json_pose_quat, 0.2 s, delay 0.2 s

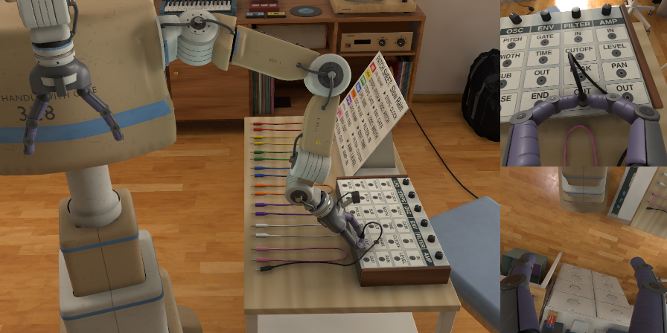R 284 12 1239, 0 0 -100, 0 100 0, 126, tips 0 -74 146, 0 74 147. L 232 626 797, 20 67 -72, 95 -30 -1, 9, tips 0 13 129, 0 -13 130. Base. Camera 1145 78 1732, -79 22 -57, 28 96 -2
{"right": {"position": [0.284, 0.012, 1.239], "rotation": [0.001, 0.000, -1.000, 0.002], "gripper": 0.126, "thumb": [0.000, -0.074, 0.146], "index": [0.000, 0.074, 0.147]}, "left": {"position": [0.232, 0.626, 0.797], "rotation": [0.227, -0.749, -0.545, -0.301], "gripper": 0.009, "thumb": [0.000, 0.013, 0.129], "index": [0.000, -0.013, 0.130]}, "base": [0.000, 0.000, 0.000]}

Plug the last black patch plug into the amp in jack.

{"right": {"position": [0.284, 0.011, 1.239], "rotation": [0.000, 0.000, -1.000, 0.001]}, "left": {"position": [0.232, 0.626, 0.798], "rotation": [0.229, -0.748, -0.545, -0.302], "gripper": 0.017, "thumb": [0.000, 0.017, 0.130], "index": [0.000, -0.016, 0.131]}}
